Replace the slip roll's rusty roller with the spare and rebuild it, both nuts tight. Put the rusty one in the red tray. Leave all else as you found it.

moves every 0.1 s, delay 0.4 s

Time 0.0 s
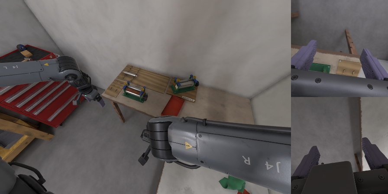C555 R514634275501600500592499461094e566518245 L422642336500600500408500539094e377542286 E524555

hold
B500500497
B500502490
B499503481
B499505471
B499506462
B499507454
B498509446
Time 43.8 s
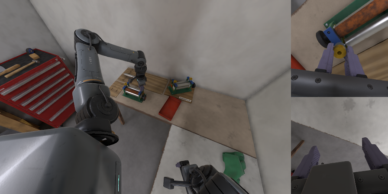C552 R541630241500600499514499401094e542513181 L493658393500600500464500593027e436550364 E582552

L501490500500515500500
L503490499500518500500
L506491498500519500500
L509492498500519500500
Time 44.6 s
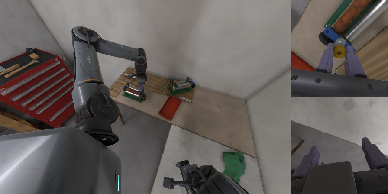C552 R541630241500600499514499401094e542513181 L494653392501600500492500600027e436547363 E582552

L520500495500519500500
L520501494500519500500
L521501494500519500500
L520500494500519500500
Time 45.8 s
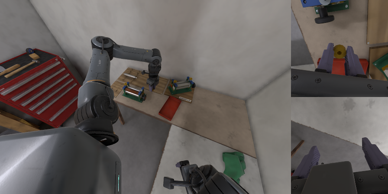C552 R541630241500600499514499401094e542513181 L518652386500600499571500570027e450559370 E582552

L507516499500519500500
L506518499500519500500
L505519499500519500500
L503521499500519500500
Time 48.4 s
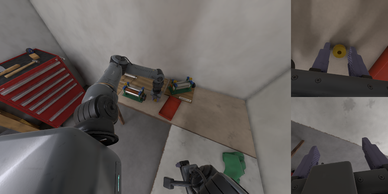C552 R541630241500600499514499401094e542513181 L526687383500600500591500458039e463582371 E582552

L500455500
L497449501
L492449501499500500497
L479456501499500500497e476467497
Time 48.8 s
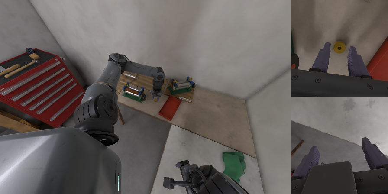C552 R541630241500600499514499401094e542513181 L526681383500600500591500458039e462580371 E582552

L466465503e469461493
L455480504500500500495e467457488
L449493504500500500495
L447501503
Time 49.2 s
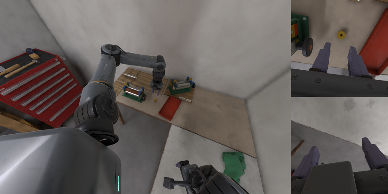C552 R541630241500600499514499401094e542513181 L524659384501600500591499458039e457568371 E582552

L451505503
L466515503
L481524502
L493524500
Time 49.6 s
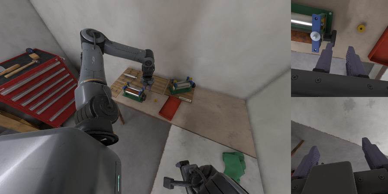C552 R541630241500600499514499401094e542513181 L503652385501600501591500458031e442550366 E582552

L498518500
L500509501
L500503500
hold
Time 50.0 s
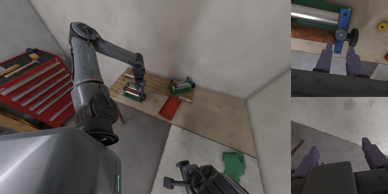C552 R541630241500600499514499401094e542513181 L490660386501600500591499458031e436543362 E582552

L500500500500500500469
hold
hold
hold
hold
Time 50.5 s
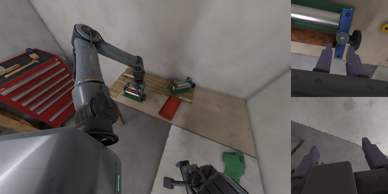C552 R541630241500600499514499401094e542513181 L490663386501600500591499458031e437545363 E582552

hold
hold
hold
hold
hold
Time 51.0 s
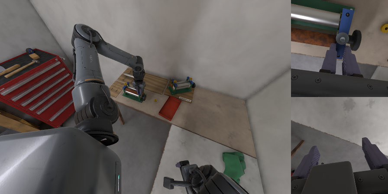C552 R541630241500600499514499401094e542513181 L490663386501600500591499458017e437545363 E582552

L500493500
L501485500
L501480500
L504480501
L517483503
L532489505
L543499506
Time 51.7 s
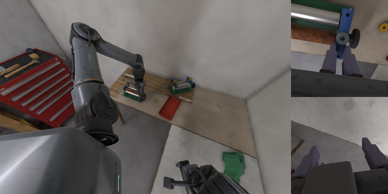C552 R541630241500600499514499401094e542513181 L490659386501600500591500458017e436544362 E582552

L547509506
L540525505
L530538504
L517547502
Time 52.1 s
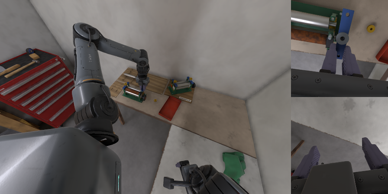C552 R541630241500600499514499401094e542513181 L500653388501600500591499458017e438544363 E582552

L507550501
L501548501
L500541501
L499530501
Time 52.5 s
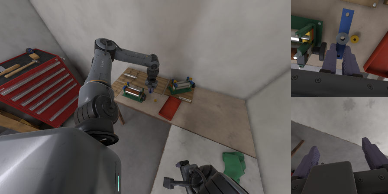C552 R541630241500600499514499401094e542513181 L516665390500600499591499458017e452561370 E582552

L500518500
L500508501
hold
hold
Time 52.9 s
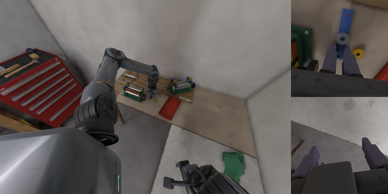C552 R541630241500600499514499401094e542513181 L517685390500600500591500458017e458573371 E582552

hold
L500500500500500501514
hold
hold
hold
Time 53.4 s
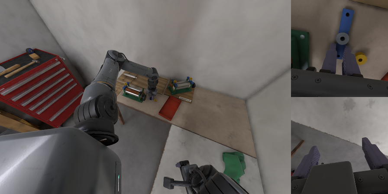C552 R541630241500600499514499401094e542513181 L517688390501600500591499458017e459576371 E582552

hold
hold
L500495499
L500487500
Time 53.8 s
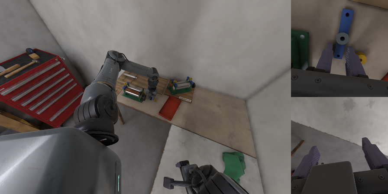C552 R541630241500600499514499401094e542513181 L517688390500600500591500458031e459576371 E582552

L500476500
L500464501
L499456500
L498452500
L493453499e483474496
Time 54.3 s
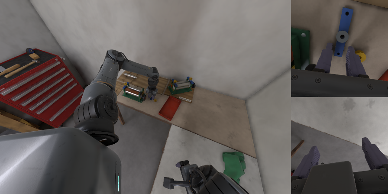C552 R541630241500600499514499401094e542513181 L517686390500600500591500458031e459575371 E582552

L483456498e477470493
L471466498e474467490
L460480497
L456494496499500500497
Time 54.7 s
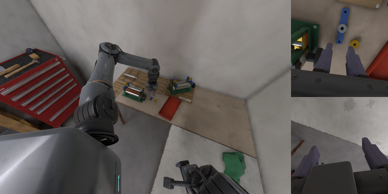C552 R541630241500600499514499401094e542513181 L516668390500600500591500458031e454564371 E582552

L458505496
L469515497
L485524499
L496526500
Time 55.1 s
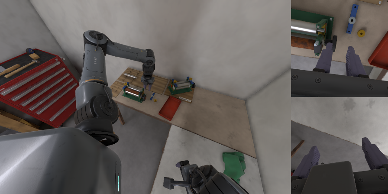C552 R541630241500600499514499401094e542513181 L504653389500600500591500458031e443550366 E582552

L500520500
L500512500
hold
L500501500
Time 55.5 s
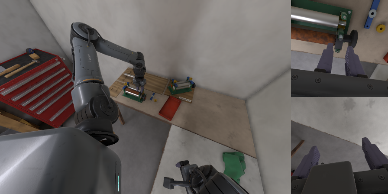C552 R541630241500600499514499401094e543513181 L491659388500600499591500458028e437544363 E582552

L500500500501500500472
hold
L500500500500500500500
hold
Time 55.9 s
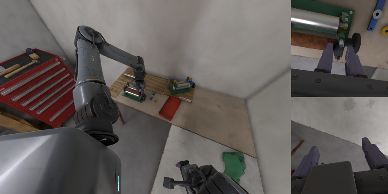C552 R541630241500600499514499401094e542513181 L491665388500600499591500458028e439547364 E582552

hold
hold
hold
hold
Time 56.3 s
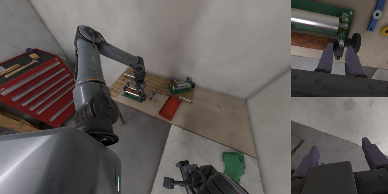C552 R541630241500600499514499401094e542513181 L491665388500600500591500458021e439547364 E582552

L500491500
L500481500
L500475500
L501473500
L507473497
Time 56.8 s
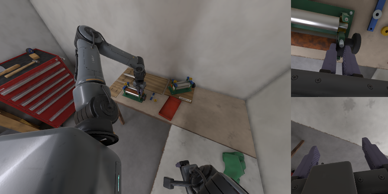C552 R541630241500600499514499401094e542513181 L491665388500600500591500458017e439547364 E582552

L516477492e498499499
L530489486
L541503481
L540522481
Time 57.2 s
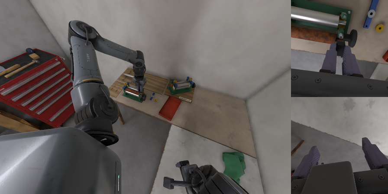C552 R541630241500600499514499401094e542513181 L491653388500600500591500459017e436542362 E582552

L531537485
L518548491
L508553496
L502551499
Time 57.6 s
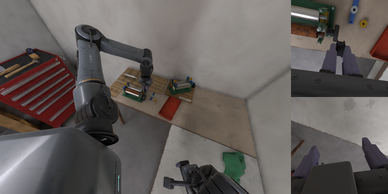C552 R541630241500600499514499401094e542513181 L506651381500600500591500458017e440546364 E582552

L500545500
L499533500
L499521500
L500509501
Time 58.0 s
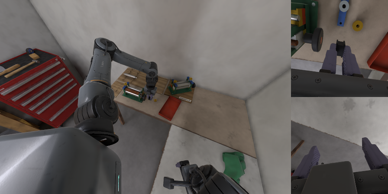C552 R541630241500600499514499401094e542513181 L512672377500600500591500458017e451561370 E582552

hold
hold
hold
L500500500500500500512
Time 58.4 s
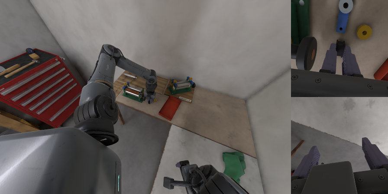C552 R541630241500600499514499401094e542513181 L512685377500600500591500458017e455569371 E582552

hold
hold
hold
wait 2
L500498500
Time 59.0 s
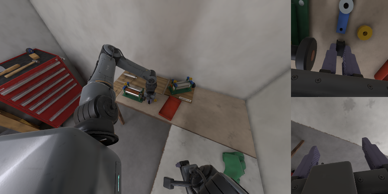C552 R541630241500600499514499401094e542513181 L512685378500600500591500458021e455569371 E582552

L500490500
L500480500500501500500
L500467500500505500500
L500457500500510500500
L497452503500514500500
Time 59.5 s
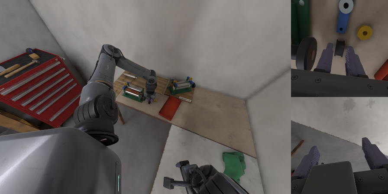C552 R541630241500600499514499401094e542513181 L512684378500600500591500458029e455569371 E582552

L491452505499516500500e482473492
L483460510499518500500e478472490
L475471514500519500503
L466484519500518500500
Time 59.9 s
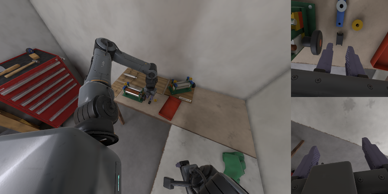C552 R541630241500600499514499401094e542513181 L512668378500600500586500449029e451561370 E582552

L460493523500518500505
L456497526500519500500
L454499526500519500504
L454500526500518500500
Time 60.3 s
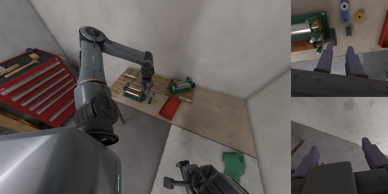C552 R541630241500600499514499401094e542513180 L503653383501600500569500427029e442548366 E582552

L454500526500518500500
L455499526500519500500e493491493
L455500526500519500503e495494495
L461503522500519500500e499497498
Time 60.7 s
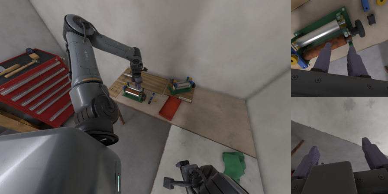C552 R541630241500600499514499401094e542513181 L484652394500600500546500411036e435537359 E582552

L469506517500519500500
L481512511501518500500
L491516505501518500500
L497516501500515500500
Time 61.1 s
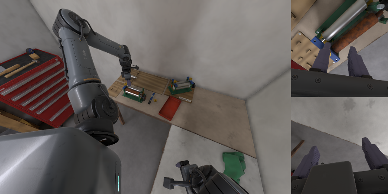C552 R541630241500600499514499401094e542513181 L464652405500600500519499402039e433533356 E582552

L500513500500512500500
L501507501
hold
L500500500500500500500
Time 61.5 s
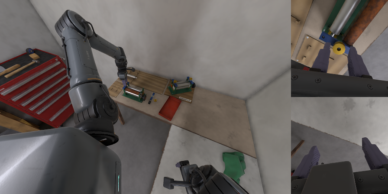C552 R541630241500600499514499401094e542513181 L457657409500600500492500400039e434534357 E582552

L500500500500500500461
hold
L500500500
hold
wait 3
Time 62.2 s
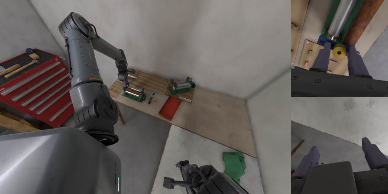C552 R541630241500600499514499401094e542513181 L457660410500600500484500401039e436536359 E582552

hold
L500500499500479500500
L500500499500457500500
L500500499499449500500e486511499
L500500499499447500500
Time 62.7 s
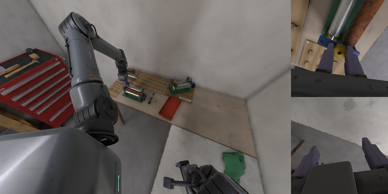C552 R541630241500600499514499401094e542513181 L457660410500600500484500401026e436536359 E582552

L500500499499448500500
L500500499499448500500
L500500499499448500500e488513499
L500500499499448500500
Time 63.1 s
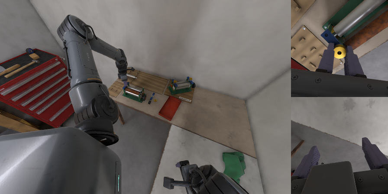C552 R541630241500600499514499401094e542513181 L457660410500600500535500406025e432538358 E582552

L500500499499448500500
L500500499500449500500
L500500499500449500500
L500500499499448500500e490513498
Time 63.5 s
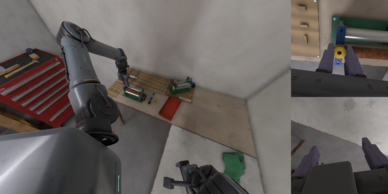C552 R541630241500600499514499401094e542513181 L457660410500600500591500459025e427543358 E582552

L500500499499448500500
L500500499500448500500
L500500499500448500500
L500500499500448500500e492513498
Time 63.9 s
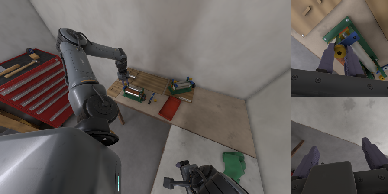C552 R541630241500600499514499401094e542513181 L457660410500600500594500535025e423548357 E582552

L500500499500448500500
L500500499500448499500
L500500499500448499500
L500500499500448500500e494513498
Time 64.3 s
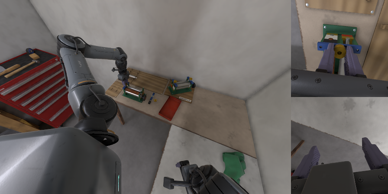C552 R541630241500600499514499401094e542513181 L457660410500600500541500591025e419553357 E582552

L500500499499449500500
L500500499500449500500e499505500
L500500499500448500500
L500500499500448500500e500500500
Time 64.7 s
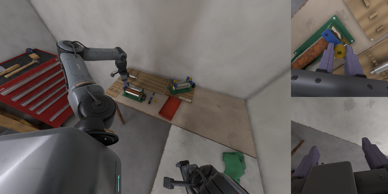C552 R541630241500600499514499401094e542513181 L457660410500600500464500593025e417558356 E582552

L500500499500448500500
L500500499500452500510
L500500499500470500500
L500500499500489500500
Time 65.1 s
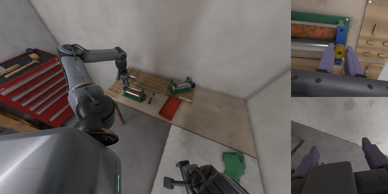C552 R541630241500600499514499401094e542513181 L457660410500600500408500540025e415562356 E582552

hold
hold
hold
L500500501500523500500
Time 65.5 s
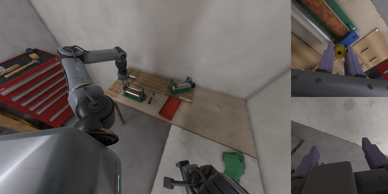C552 R541630241500600499514499401094e542513181 L457660410500600500403500477025e415563356 E582552

L500500501500545500500
L500500500500552500500
L500500500500553499500
L500500500500553500500
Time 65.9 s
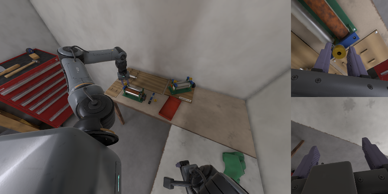C552 R541630241500600499514499401094e542513181 L457660409500600500402500480035e415564356 E582552

L500500500500553500500
L500500500500553500500e505490501
L500499500500552500500
L500499500500553500500
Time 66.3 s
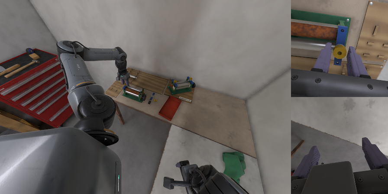C552 R541630241500600499514499401094e542513181 L457660410500600500417500555035e417558356 E582552

L500500500500553500500
L500500500500553500500
L500500500500553500500
L500500500500552500500e507490501
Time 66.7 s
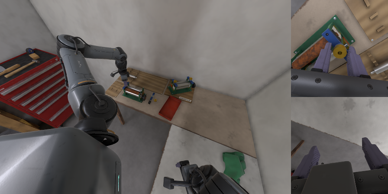C552 R541630241500600499514499401094e542513181 L457659409500600500482500598035e420552357 E582552

L500500500500552499500
L500500500500553499500
L499500500500553500500
L500500500501553500500
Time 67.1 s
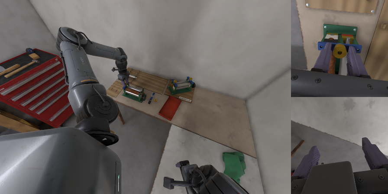C552 R541630241500600499514499401094e542513181 L457660409500600500559500581035e424546358 E582552

L500500500501553500500e509492501
L500500500500553500500
L500500500500552500500
L500499500500552500500
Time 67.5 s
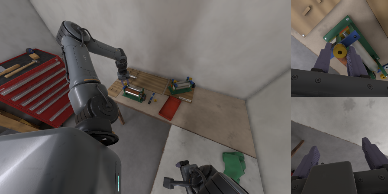C552 R541630241500600499514499401094e542514181 L457660409500600500599500514035e428542358 E582552

L500500500500553500500
L500500500500553500500
L500500500500553499500
L500500500499553500500e513494501
